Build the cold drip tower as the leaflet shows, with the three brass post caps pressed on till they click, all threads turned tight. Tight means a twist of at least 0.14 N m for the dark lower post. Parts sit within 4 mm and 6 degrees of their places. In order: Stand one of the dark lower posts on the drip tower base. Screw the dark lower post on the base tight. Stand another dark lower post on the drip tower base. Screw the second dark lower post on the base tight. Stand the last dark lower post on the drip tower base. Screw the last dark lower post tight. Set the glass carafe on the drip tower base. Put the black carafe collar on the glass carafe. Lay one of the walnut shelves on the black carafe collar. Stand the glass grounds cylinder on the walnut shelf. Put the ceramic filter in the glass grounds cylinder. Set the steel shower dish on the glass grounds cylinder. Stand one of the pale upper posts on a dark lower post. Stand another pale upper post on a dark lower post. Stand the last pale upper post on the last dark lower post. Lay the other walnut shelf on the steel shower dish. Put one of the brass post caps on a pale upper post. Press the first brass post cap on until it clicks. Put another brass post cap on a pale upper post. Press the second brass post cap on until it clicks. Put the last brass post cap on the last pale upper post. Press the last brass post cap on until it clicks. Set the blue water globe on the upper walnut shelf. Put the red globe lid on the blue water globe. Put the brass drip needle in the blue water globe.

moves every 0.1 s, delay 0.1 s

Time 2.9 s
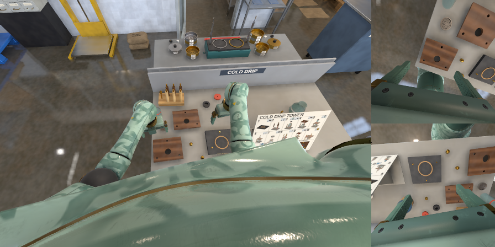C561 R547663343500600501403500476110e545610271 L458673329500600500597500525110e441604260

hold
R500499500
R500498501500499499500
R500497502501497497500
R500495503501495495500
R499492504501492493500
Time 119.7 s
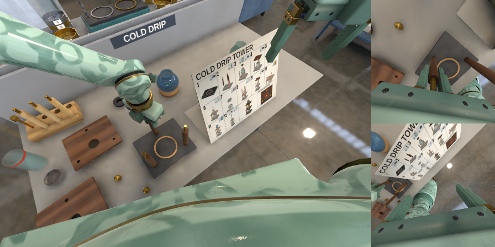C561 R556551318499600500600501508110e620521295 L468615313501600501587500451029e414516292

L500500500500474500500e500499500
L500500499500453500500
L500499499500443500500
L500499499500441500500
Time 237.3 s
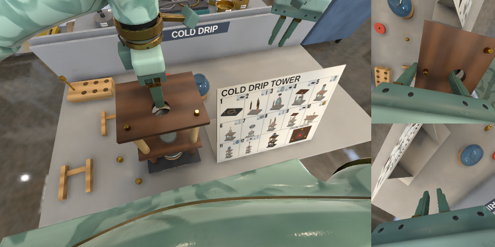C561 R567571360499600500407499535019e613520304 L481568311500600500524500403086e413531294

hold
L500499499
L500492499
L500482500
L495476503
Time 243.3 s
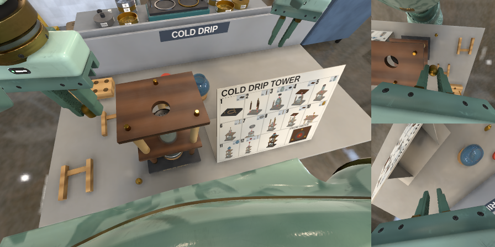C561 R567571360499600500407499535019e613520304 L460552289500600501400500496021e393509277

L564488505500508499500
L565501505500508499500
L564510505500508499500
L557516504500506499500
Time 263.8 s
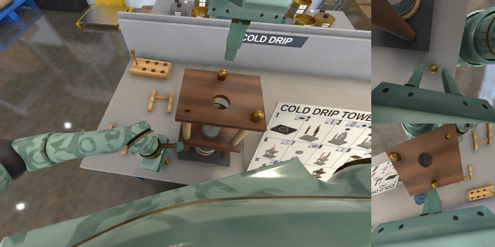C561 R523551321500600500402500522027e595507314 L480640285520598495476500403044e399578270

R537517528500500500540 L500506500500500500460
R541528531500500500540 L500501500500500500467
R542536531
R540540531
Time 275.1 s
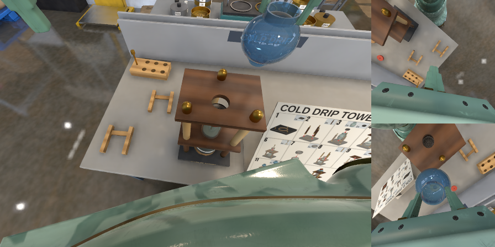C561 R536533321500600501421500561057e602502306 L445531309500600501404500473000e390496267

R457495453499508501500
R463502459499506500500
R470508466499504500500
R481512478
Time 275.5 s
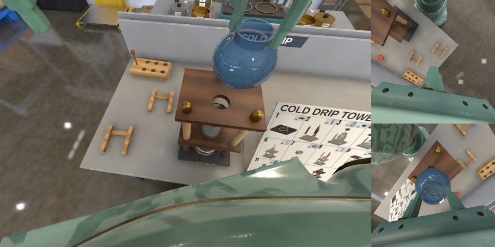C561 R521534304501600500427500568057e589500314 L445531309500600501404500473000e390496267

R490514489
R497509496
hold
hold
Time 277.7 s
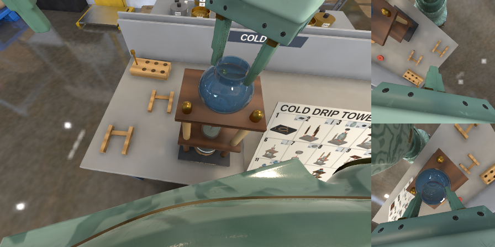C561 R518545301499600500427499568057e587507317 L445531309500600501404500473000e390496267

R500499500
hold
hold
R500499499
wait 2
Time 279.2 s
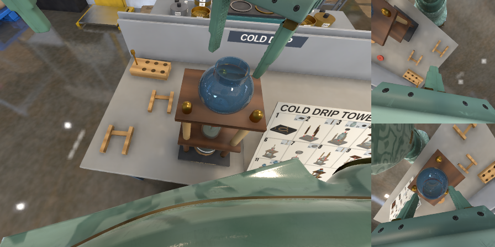C561 R517536303499600500427499568074e586501315 L445531309500600501404500473000e390496267

R488481530501497499500
R485498542501495499500
R487515551502494498500
R490528555503494498500
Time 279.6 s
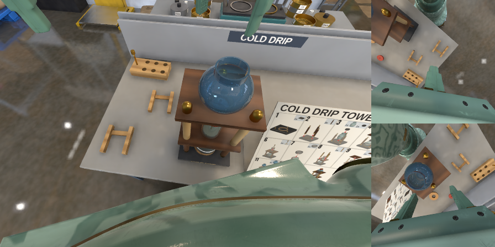C561 R512533319501600501423500563080e580498315 L445531309500600501404500473000e390496267

R494537554503494499500
R498542551503493499500
R503545548504493499500
R506547546504493499500
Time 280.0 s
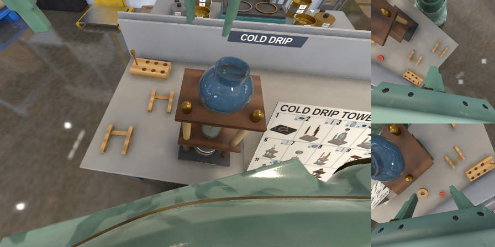C561 R510550341503600505417500556080e578506320 L445531309500600501404500473000e390496267

R508549544503493498500
R510550543503493498500
R513551541503493499500
R516551539503493499500
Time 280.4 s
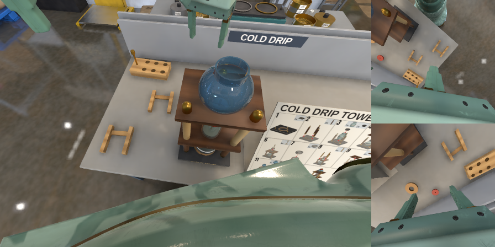C561 R514572360504600508412500547080e577516324 L445531309500600501404500473000e390496267

R518552537504493499500
R519552535504493499500
R522553534503493499500
R523553533503493500500e502534501
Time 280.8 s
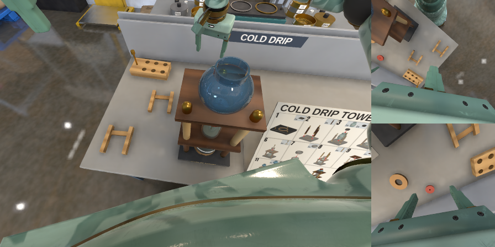C561 R522594376505599513407500538080e576529326 L445531309500600501404500473000e390496267

R525553531503493500500e501535500
R527553529504493499500
R527552527504493499500
R527551524503493499500
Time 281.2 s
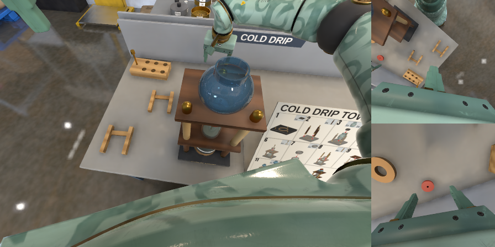C561 R533616389504598517404499528080e575542326 L445531309500600501404500473000e390496267

R524547520502495500500
R519540514502497500500
R512530508
R506520503
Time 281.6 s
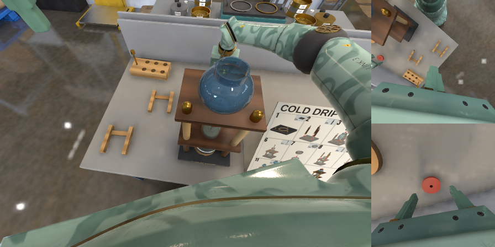C561 R542633396504598519403499523080e570553325 L445531309500600501404500473000e390496267

R502510501
hold
hold
R499505499
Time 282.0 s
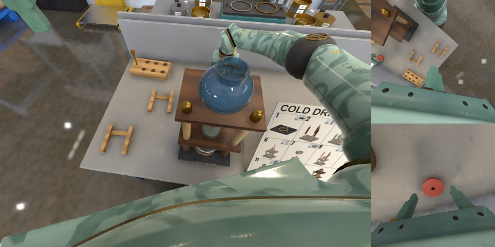C561 R542636396503598520403499523080e568555324 L445531309500600501404500473000e390496267

R499511499
R499513499
R500510499500500500469
R500505499
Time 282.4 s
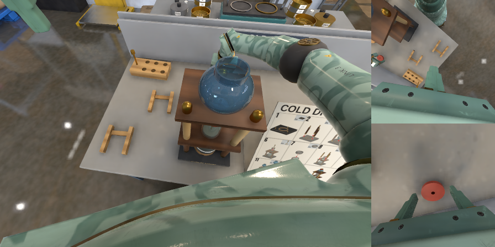C561 R542641396503598520403499523071e565558324 L445531309500600501404500473000e390496267

hold
hold
R500499500
R500490500
R500477499500500500490
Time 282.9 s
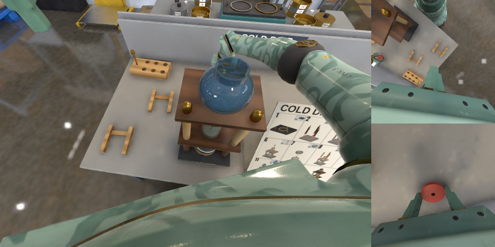C561 R542641396503598520403499523056e566557324 L445531309500600501404500473000e390496267

R500461498500502500500
R500449495500506500500
R499442491500509500500
R497440487500512500500
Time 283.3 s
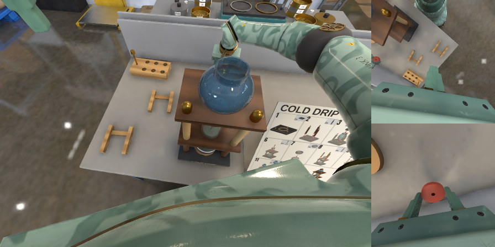C561 R542623395505598520404499528056e576545325 L445531309500600501404500473000e390496267

R496439484499513500500
R496440481499513500500
R495442477499514500500
R494443473499514500500
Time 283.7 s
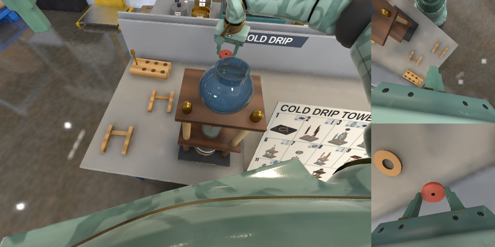C561 R540597388508598519411499546056e583529324 L445531309500600501404500473000e390496267

R493445470499514500500
R492447467499513500500e509473492
R491449464499513500500
R489452461499514500500
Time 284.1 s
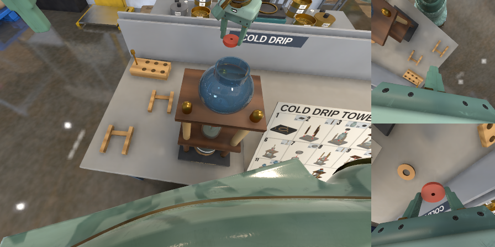C561 R537574375512598516422499562056e588517320 L445531309500600501404500473000e390496267

R488454457499514500500
R488457455499513500500
R488460452499513500500
R487463450499514500500
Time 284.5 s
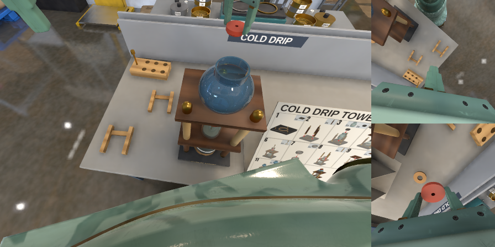C561 R533556356515598513435499576056e589506316 L445531309500600501404500473000e390496267

R485466448499514500500
R485469446499513500500
R485472444499513500500
R485475443499513500500e489487498
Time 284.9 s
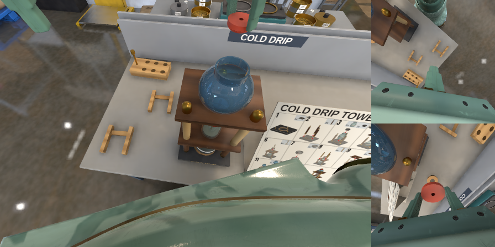C561 R527542334518598510452500588056e587498313 L445531309500600501404500473000e390496267

R484478442499513500500e485490501
R484482444499513500500e481492503
R486488451499509500500e481493503
R489495460499504500500e484493501
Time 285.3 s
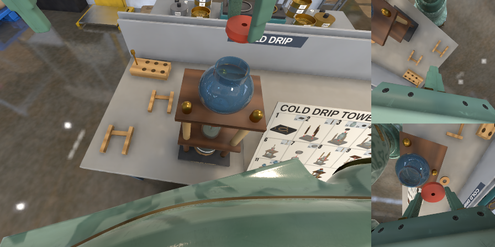C561 R521533311519598507469499595056e579494314 L445531309500600501404500473000e390496267

R493503473499502500500e489499503
R496509486e493505505
R498507495
R499502498
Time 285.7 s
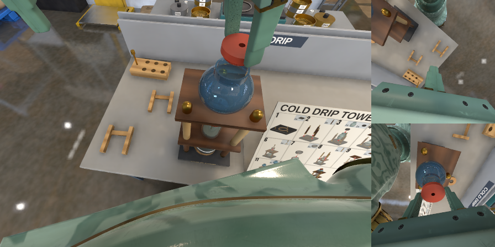C561 R518535301520598506471500596056e576495315 L445531309500600501404500473000e390496267

hold
hold
hold
R500501500
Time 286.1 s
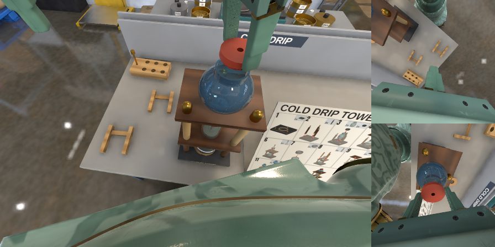C561 R518535301520598506471500596056e576495315 L445531309500600501404500473000e390496267

R499503499
R499503499
R499503499
R499504499
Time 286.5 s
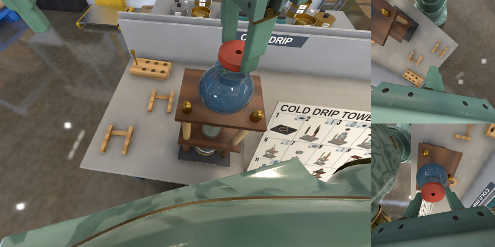C561 R518537301520598506471500596056e576496316 L445531309500600501404500473000e390496267

R500504499
R500504499
R500504499
R500504499
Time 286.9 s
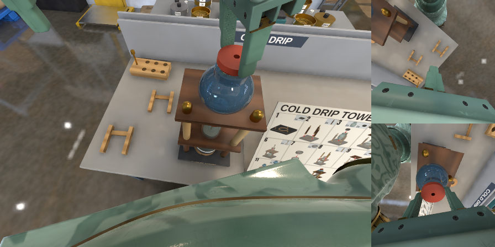C561 R518539301520598506471500596056e575497317 L445531309500600501404500473000e390496267

R500504500
R500505500
R500505499
hold
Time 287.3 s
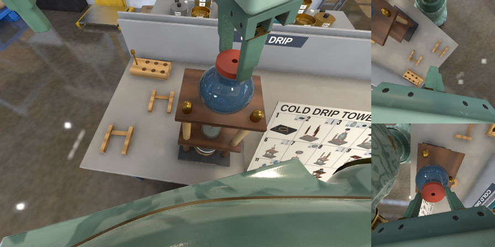C561 R518541301520598505471500596056e575498318 L445531309500600501404500473000e390496267

R500499499
hold
R500500500
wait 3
R500500500500500500516
hold
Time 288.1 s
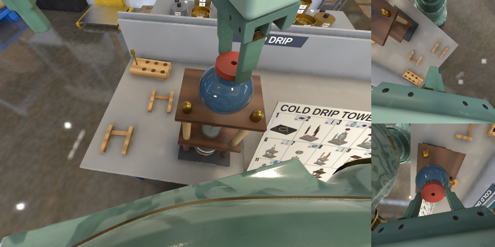C561 R518541301520598505471500596056e575498318 L445531309500600501404500473000e390496267

hold
hold
R501499499
R501493499
R500485499
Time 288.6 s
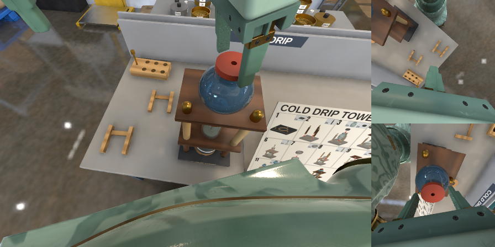C561 R518541301520598505471501596072e575498317 L445531309500600501404500473000e390496267

R499475499499500504500
R498466499497500509500
R498465499496500511500
R497468498497500511500
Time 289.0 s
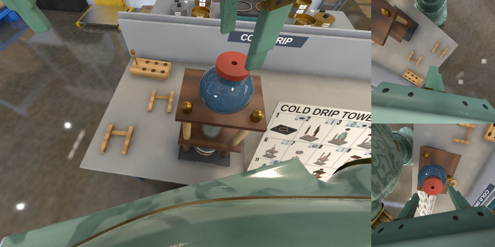C561 R517529301511599503471501596072e579494314 L445531309500600501404500473000e390496267

R497479498498500509500
R499491499499500505500
R500498500499500502500
hold
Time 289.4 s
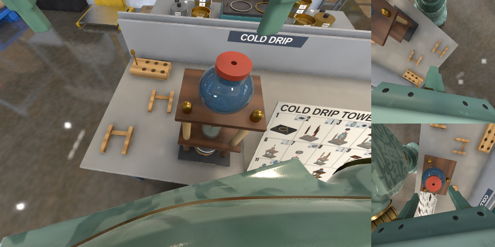C561 R516522300500600500471500596072e582494313 L445531309500600501404500473000e390496267

hold
hold
B500500498
B500502492
B500505481
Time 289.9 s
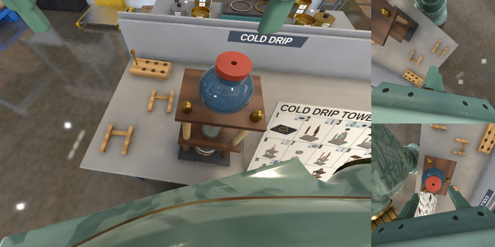C561 R516522301500600499471501596072e582494312 L445531309500600501404500473000e390496267

B500508468
B500511457
B501513448
B501515440
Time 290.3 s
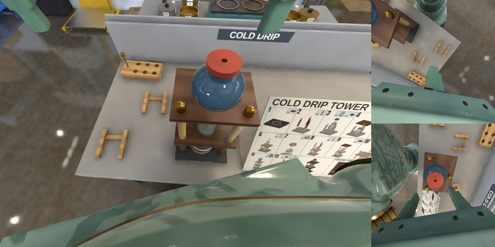C561 R516522301500600499471501596072e583494311 L445531309500600501404500473000e390496269

B501516433
B501518427
B501519423
B501519422
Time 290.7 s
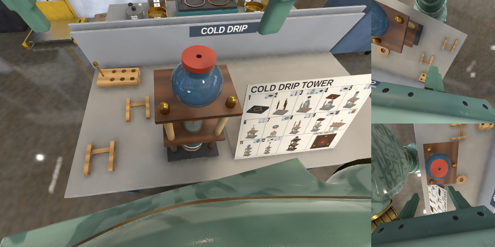C561 R516522301500600499471501596072e584494310 L445531309500600501404500473000e390496270

B501519422
B501519423
B501518426
B501516433
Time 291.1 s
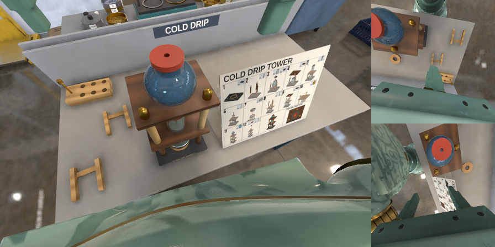C561 R516522301500600499471501596072e583494310 L445531309500600501404500473000e390496270

B501515440
B501513448
B501511457
B500508468
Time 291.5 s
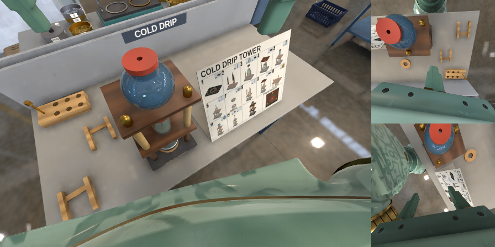C561 R516522301500600499471501596072e583494312 L445531309500600501404500473000e390496268

B500505480
B500502491
hold
hold
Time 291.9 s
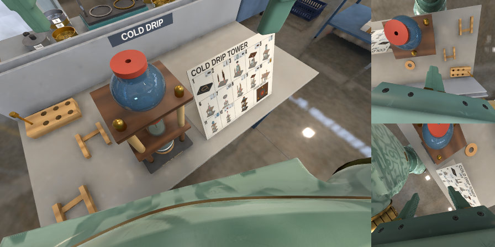C561 R516522301500600499471501596072e582494313 L445531309500600501404500473000e390496267

hold
R503501508 L492505500500501500540
R506503519 L481512502500503500500
R509506533 L468520504500505500500
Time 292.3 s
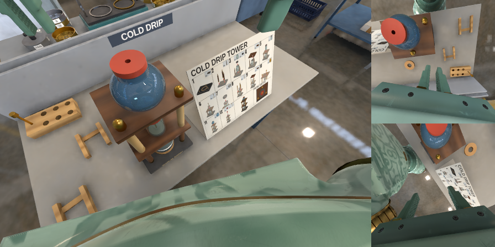C561 R517522305500600499471501596072e583494312 L441533310500600501403500475040e387498265

R511508545 L457526505500506501500
R514510552 L450529505500506501500
R515510554 L448529506500507501500
R516510554 L448529505499507501500
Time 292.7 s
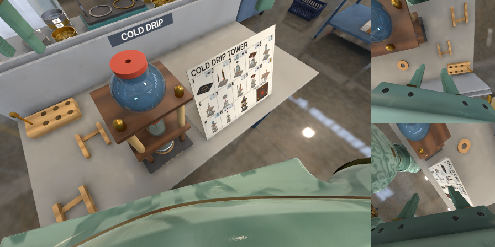C561 R523526326500600499471501596072e589497312 L421545312499600501401499484040e377506257

R515510553 L447529506499507501500
R513509547 L447529506500507501500
R511507538 L447529506501507501500
R508504528 L447529506501507501500
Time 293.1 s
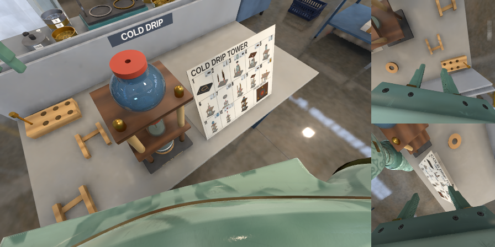C561 R528530346500600499471501596072e588498313 L398558315499600500400499495040e370513249

R505503518 L447530506500507502500
R503501509 L448531506500507502500
R501500502 L449532506500508501500
L449532506501508501500
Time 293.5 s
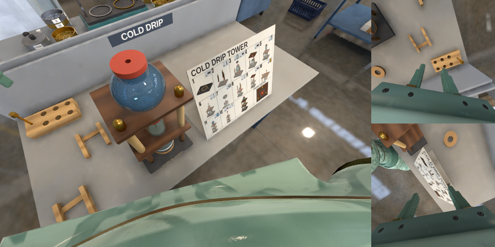C561 R530531351500600499471501596072e587498313 L375572317497600499400497506040e367519246

L450533506501507501500
L451535506500507501500
L453537507500507502500
L455540507501507502500
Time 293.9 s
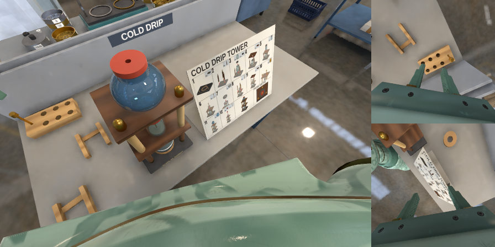C561 R529531351500600499471501596072e587498313 L354588320496600499402496517040e368526249

L459540506501507501500
L467538505501505501500
L476534504501503501500
L486527503
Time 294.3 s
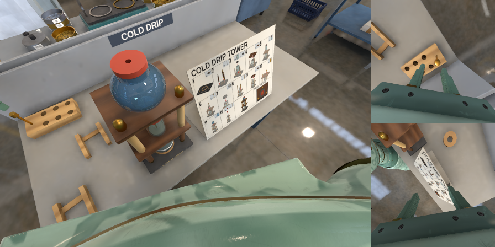C561 R529531351500600499471501596072e587498313 L339604321496600500403496525040e371535257

L494518502
L499509502
hold
hold
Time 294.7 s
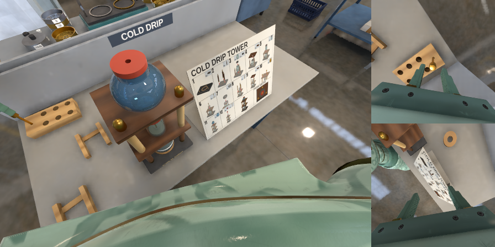C561 R529531351500600499471501596072e587498313 L337610322495600500403495525040e372539259

hold
L500506501501500501500
L500513501
L500516500
L500513500500500500460
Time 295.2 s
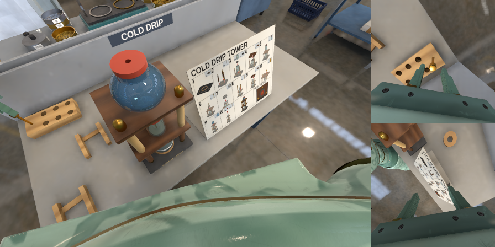C561 R529531351500600499471501596072e587498313 L337613322494600501403494525040e373541260

L501507500
hold
hold
L500498500
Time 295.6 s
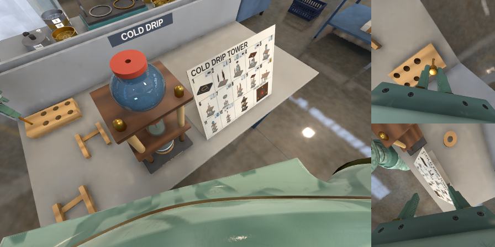C561 R529531351500600499471501596072e587498313 L337616323494600501403494525018e373542261

L500490500
L501480500
L502472499
L503466499
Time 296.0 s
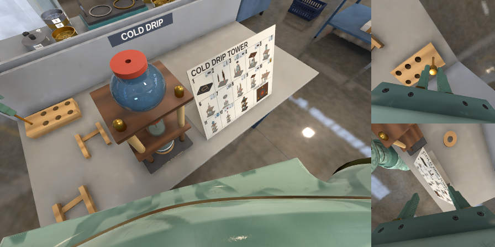C561 R529531351500600499471501596072e587498313 L337609323494600501403494525018e372538259

L505460499
L510455499
L522452496
L534451494500500499500
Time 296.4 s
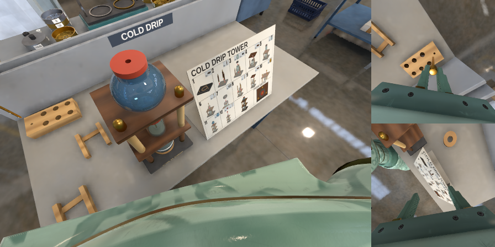C561 R529531351500600499471501596072e587498313 L342591322494600501403494525018e369528253

L542453493
L546455492
L548457492499500499500
L550458493e503478495
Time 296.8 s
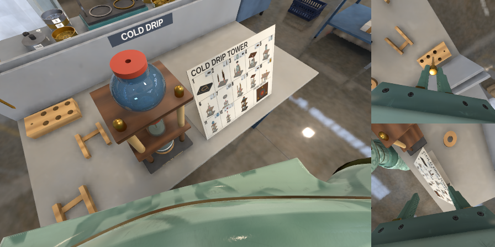C561 R529531351500600499471501596072e587498313 L361571319494600502403494525018e367519246

L551459492499500498500
L552460492
L553461492
L553461492
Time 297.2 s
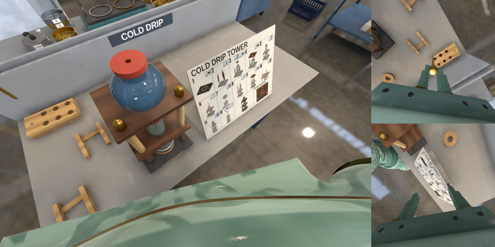C561 R529531351500600499471501596072e587498313 L383554316496600501403495525018e370511245

L554462492500500498500
L555463492
L555464492
L555464492499500499500
